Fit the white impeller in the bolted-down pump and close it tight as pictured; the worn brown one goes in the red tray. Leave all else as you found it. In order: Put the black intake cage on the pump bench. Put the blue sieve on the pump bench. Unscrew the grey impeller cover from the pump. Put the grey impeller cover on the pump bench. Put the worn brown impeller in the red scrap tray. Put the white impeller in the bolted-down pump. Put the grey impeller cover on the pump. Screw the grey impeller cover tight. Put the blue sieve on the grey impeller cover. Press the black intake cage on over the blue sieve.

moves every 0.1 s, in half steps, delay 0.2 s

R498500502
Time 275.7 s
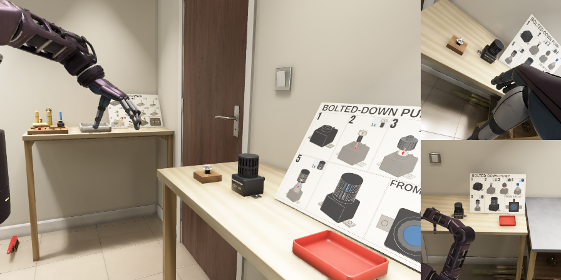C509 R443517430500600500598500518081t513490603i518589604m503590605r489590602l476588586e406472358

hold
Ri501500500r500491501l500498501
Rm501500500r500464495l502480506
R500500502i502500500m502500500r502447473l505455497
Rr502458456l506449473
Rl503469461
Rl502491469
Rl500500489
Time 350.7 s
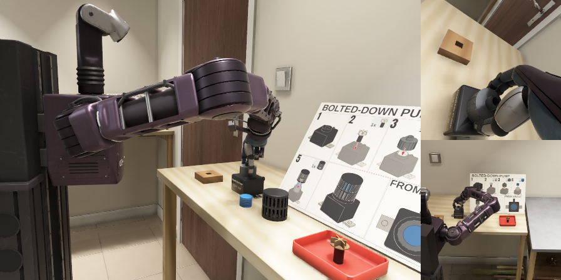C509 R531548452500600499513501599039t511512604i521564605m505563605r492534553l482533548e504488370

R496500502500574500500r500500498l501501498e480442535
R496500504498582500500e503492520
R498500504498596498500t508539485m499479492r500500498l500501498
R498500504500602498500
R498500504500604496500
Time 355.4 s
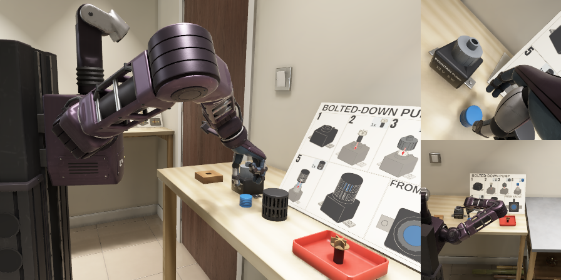C509 R527551426500600500584500555047t513509604i520569605m505569605r492534555l482533550e492490349

hold
hold
R500510502
R498520502
R498530502
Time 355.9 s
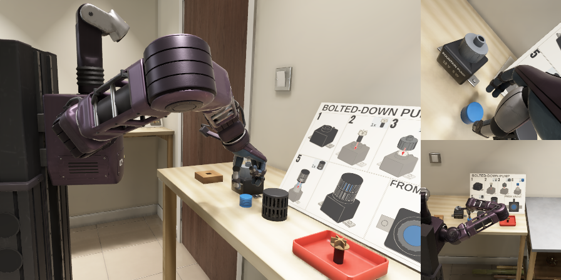C509 R527551426500600500582500557047t513509604i520569605m505569605r492534555l482533550e492491349

R498534502t500506500i500495500m500495500
R498534502
R498530502t500501500i500499500m500498500
R498522502t500506500i500498500m500498500l501500499
R498514502t500499500i500499500m500499500l501500500
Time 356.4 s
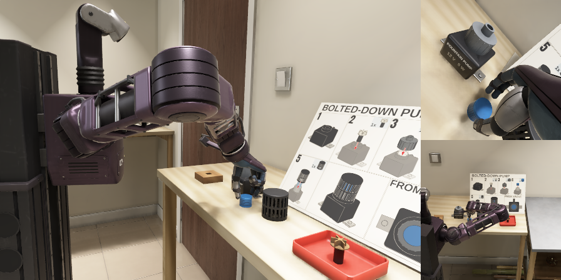C509 R527559426500600500582500557038t513514604i520565605m505565605r492534555l482533550e494495349

Rt500507499i500496499m500496499r500500499l500500499
Rt500499500i500499500m500499500r500499500l500500501
Rr500500501l500500501
Rt500508501i500490501m500490501r500500501l501500500
Rt500504500i500498500m500498500r500501500l500500499
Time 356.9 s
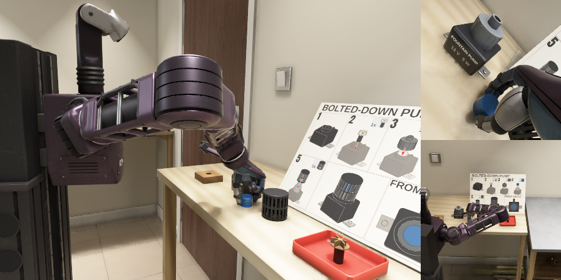C509 R527562426500600500582500557033t513517604i520563605m505563605r492533555l482533550e495496350

Rt500504500i500496500m500497500
Rt500507499i500496499m500497499
Rt501514497i499491498m500492498r500500498l500500498
Rt502521494i499488497m500489496
R500496502t502521493r500500498l501500498
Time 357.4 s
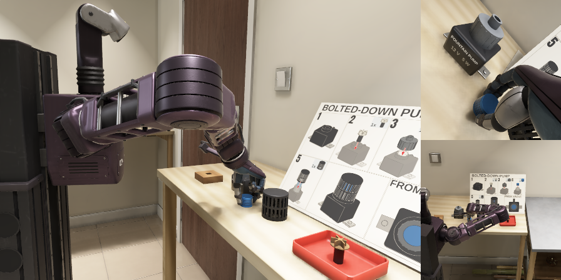C509 R527562426500600500582500557026t513520605i520558606m505558605r492534555l482533549e495496350

R500486502t502521493i498488497r500500498l501501498
R500472504m499490496r500500498
R498458506r500500498l500500498e490470503
R501444516r500500498l500500498
R504432528
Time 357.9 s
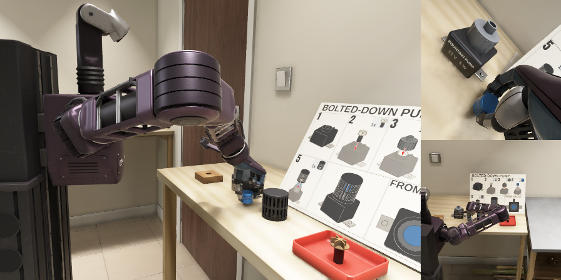C509 R527557426500600500582500557024t513521604i520557606m505558605r492534552l482534546e494493350

R507426546r500500498l500501498
R510424564
R510434576r500500498
R513452577e520458571
R510472572e518470567
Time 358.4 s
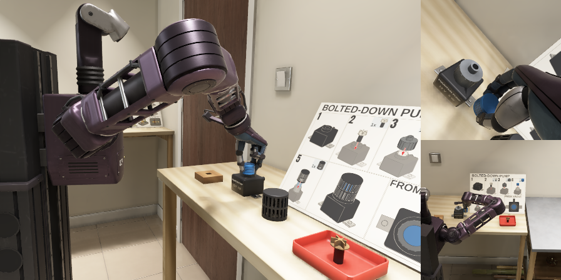C509 R529540438500600500582500557024t513521604i520557606m504558605r492534549l482534544e496482360

R510490562r500501499l500501499e517482557
R507502544
R504510526
R501512512
R498506504t501520494m501490497r499501499
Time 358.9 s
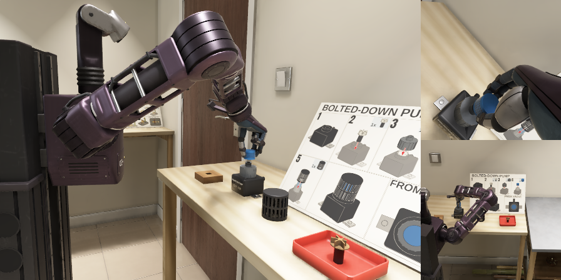C509 R531537451500600500582500557024t513521604i520557606m504558605r492535548l482535543e500478373

hold
hold
hold
hold
R496502500
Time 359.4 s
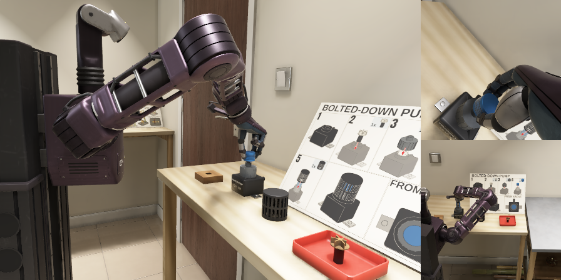C509 R531538452500600500582500557024t512521604i520557606m506558605r491536547l482535542e500478373

R494504498
R494506498
R496508500
R498508502
R498510502
R498510502
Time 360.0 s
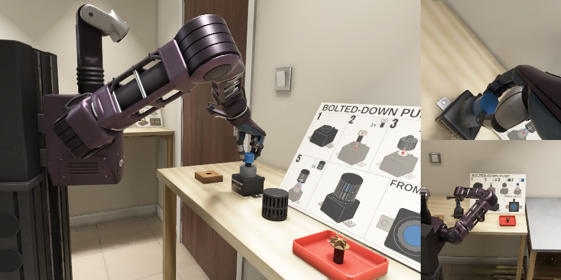C509 R530539451500600500582500557024t512521604i520557606m506558605r491536547l482535542e500479373

R498510502
R498508502
R498508502
hold
hold
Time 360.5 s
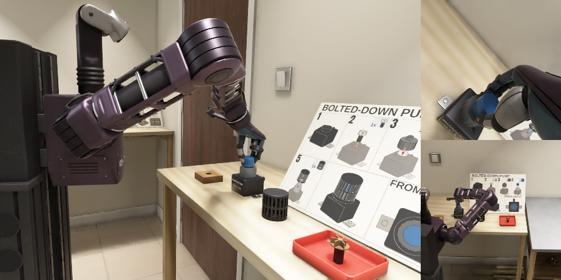C509 R530542451500600500582500557024t512521604i520557606m506558605r491536547l482535542e501480373

hold
R498500502500498502500t501511498i499494499m500495499
Rt500501500i500499500m500499500
R500500502500498500500t500498500i500502500m500502500
Rt500500499i500501500m500501500
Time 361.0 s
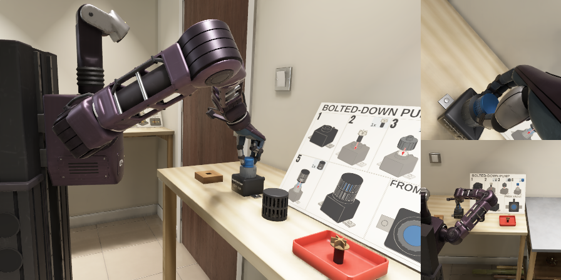C509 R530542451500600500581500558026t512519605i520558606m506558606r491536547l482535542e501480373

R498490500t500499500i500502500m500502500
R498476500t500497500i500504500m500504500
R501462490t500483499i500516499m500517499r500500503l500499503
R505460476t500476500i499523500m500524500r500499503
R513470449r500498506l501498505
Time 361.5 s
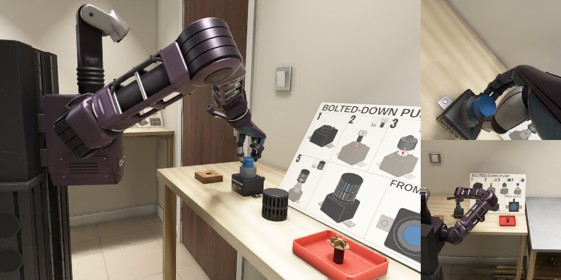C509 R530538451500600500581500558040t512513605i520565606m506566606r491536548l482535543e500479372

R520486425i500510499r500500503l500499502e470510434
R525502406r500500503l500500501
R524512398l500500501
R524518400t500501500r500500502
R525522406498502500500
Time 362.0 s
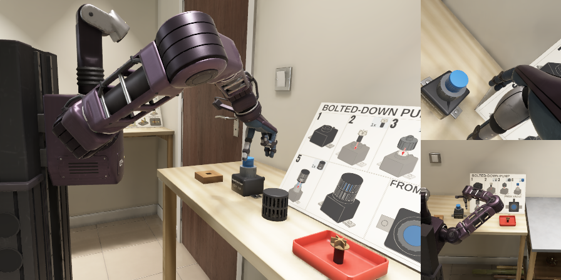C509 R536536432500600500581500558079t512493604i520584605m506585606r491534553l481534547e493483355

R519522421l500500501e469534448
R516522433r500500501l500500501e472528460
R511522451e478522471
R508522467r500499501l501500501
R503512486
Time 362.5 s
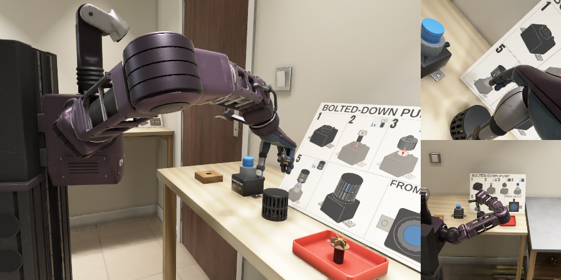C509 R541541412500600500582500558078t512494604i520585605m506585606r491534555l481533549e486492343

R502504496
hold
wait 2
R498510502
R496522502t500505500i500494500m500496499
R498536502
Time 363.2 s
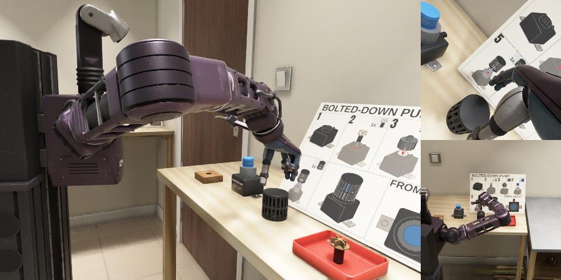C509 R542543410500600500582500558078t512494604i520585605m506585606r491534556l482533550e485493342

R498544502t500505500i500495500m500496500
R498542502t500501500i500499500
R498536502t500508500i499495500m500495500r500500499
R498524502t500502500i500499500m500497500r501500500
R498514502t500510500i500495500m500495500r500500499
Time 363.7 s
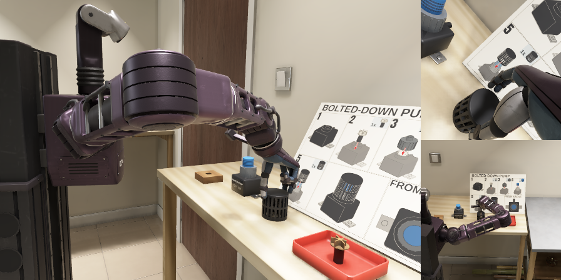C509 R542552410500600499582500558067t513500605i520578605m506580605r491534556l482533550e487497341

R498506502t500498500i500501500m499500500r500500501
Rm500501500
Rt500495500
Rt500505500i500494500m500494500
Rt500511500i500488500m500488500r500500499
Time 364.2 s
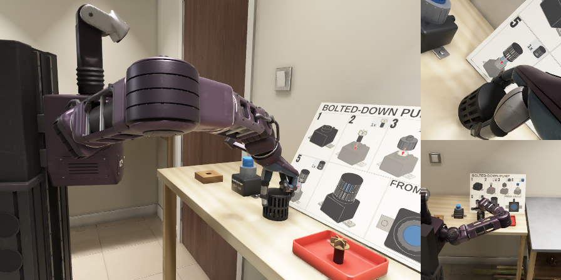C509 R542555410500600500582500558061t512503605i520576605m505577605r492534556l482533550e487498341

Ri500488500m500488500
Rt500503500i500499500m500499500
Rt501515499i499496500m500496499r500500498l500500499
Rt502526497i499491499m500491498r500500497l500500498
Rt502529495i499488498m500488497
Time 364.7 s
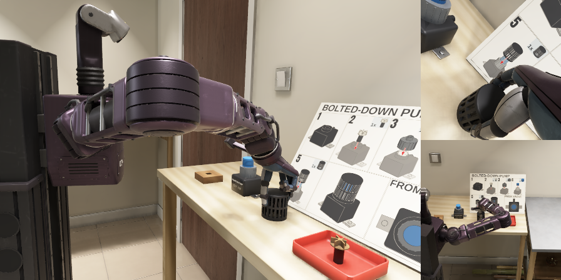C509 R542555410500600500582500558054t512504605i520570606m505571606r492534555l482533550e487498341

R498494502t502529495i499485498m499486497r500500498l501500498
R498486502m499485497r500500498l501500498
R498470504r500500498
R497458510m500486497r500500498l500500498
R493444522
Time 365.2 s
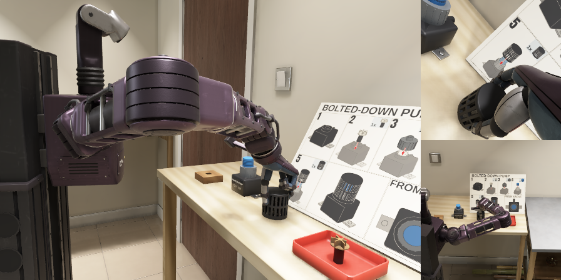C509 R541554410500600499582500558051t513507605i520571605m505571605r492533551l483533546e487497341

R490436535r500500498l500500498
R487428555
R482430571
R479436585
R475444594r500501499l500501499e526444565
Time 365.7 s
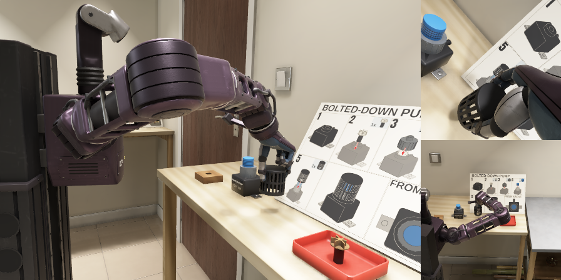C509 R539539419500600500582500558051t513507605i520571605m505571605r492533549l482533544e489489347

R476456598e524444573
R474468600502500500500
R475484594
R479500581r499501499l500501500
R485520557
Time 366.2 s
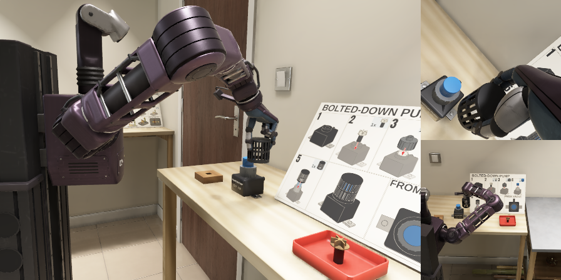C509 R533527442500600500582500558051t513507605i520571605m505571605r492534548l482534543e496477365

R490532533
R495532512
R498524504r500501500
hold
hold
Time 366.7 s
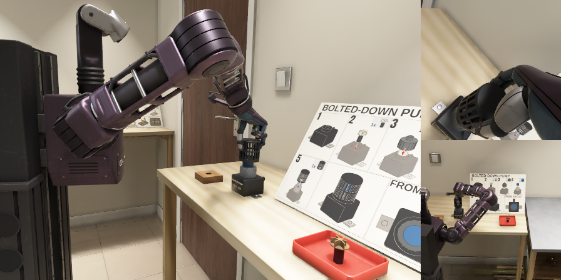C509 R531533452500600500582500558051t513507605i520571605m505571605r491535547l482535543e499478372

hold
R496504498t502533493i498482498m500484496
R494510498t502536491i498481497m500482495e498496500
R496518498t502537490i498480497
R496522500t503537490
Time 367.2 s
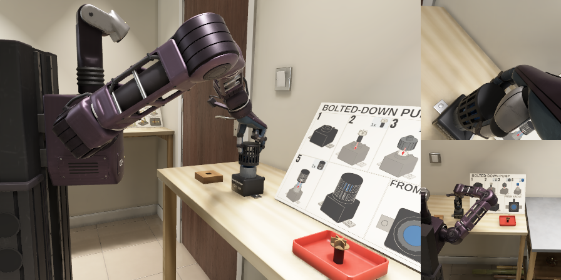C509 R531535451500600500582500558051t512507605i520570605m505571605r491536547l482535543e499478372

R498526502
R498528502
R498524502
R498518500
R498516500
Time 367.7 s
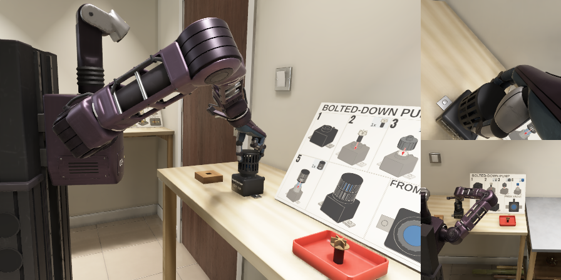C509 R530541451500600500582500558050t512508605i520570605m505571605r491536547l482535543e501480373

R498514502
R498514502
R498520502
R498524502
R500526500
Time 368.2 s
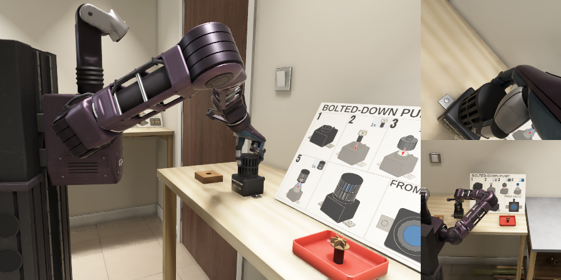C509 R530543451501600501582499558050t512507604i520570605m505571605r491536547l482535543e502481373

R500526500
hold
R498518500
R498510500
R500504500
R498500500
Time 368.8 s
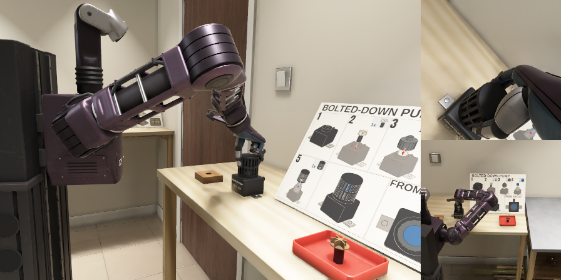C509 R530543451501600501582499557050t511508604i520570605m505571604r491536547l482535543e502482373

R498498500
R498494500
hold
hold
R498496502t502528495i499485499m500486498
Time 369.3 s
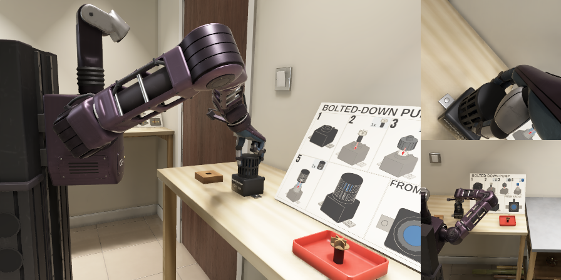C509 R530543451500600500582500558051t512508604i520571605m505571605r491536547l482535543e502482372

R498498502498498500500t500510500i500495500m500495500
Rt500499500i500501500m500501500
Rt500497500i500503500m500503500
Rt500496500i500505500m500505500
Rt500485499i499515500m500516500r500500501l500499503
R498486502t500488500i499511500m500512500r500498505
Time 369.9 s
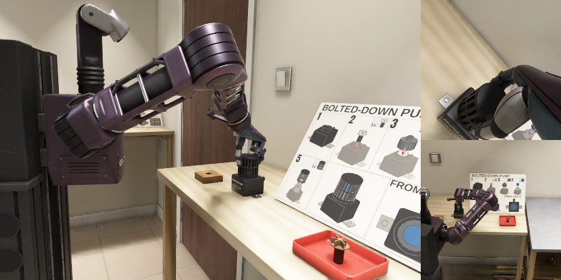C509 R530543451500600500581501558058t512504604i520574605m505574605r491536547l482535543e502481373

R498470502500502500500t500494499i500504499m500505499r500499504l500499503e488480499
R496450500t500501500i500498500m500498500e482472495
R490438497r500500502l501498503e477470491
R473432484e469470476
R454432471t500501500r500500502l501499502
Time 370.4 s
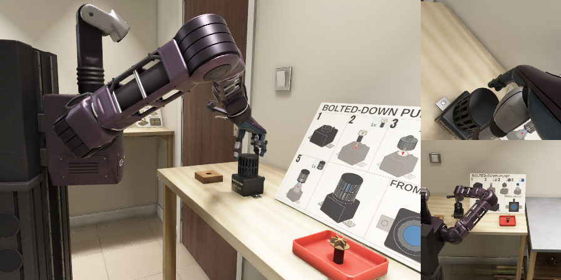C509 R530534451500600500582501558076t512494604i520580607m505584605r491534552l482534547e499477372

R444440465r500500502l500500501
R448454469500500500500l500500501
R461466476
R471476484r500500501
R484486493
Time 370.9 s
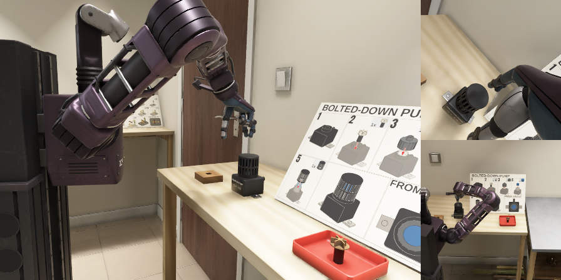C509 R519521443500600500582500557074t512495604i520580607m505583605r491534555l482532550e490472363

hold
hold
hold
hold
hold
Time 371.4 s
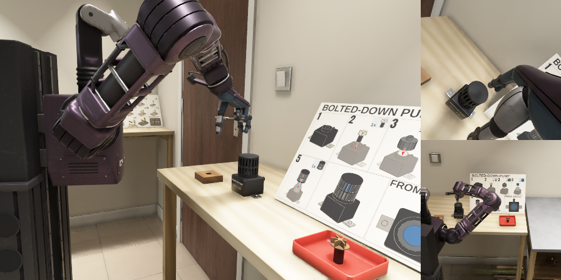C509 R517519442500600500582500558074t512495604i520580607m505583605r492534555l482532550e489471361

hold
hold
hold
hold
hold
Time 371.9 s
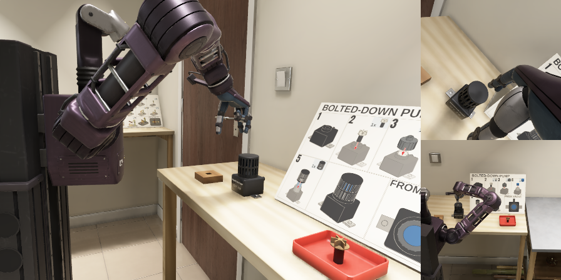C509 R517519442500600500582500558074t512495604i520580607m505583605r492534555l482532550e489471361

done
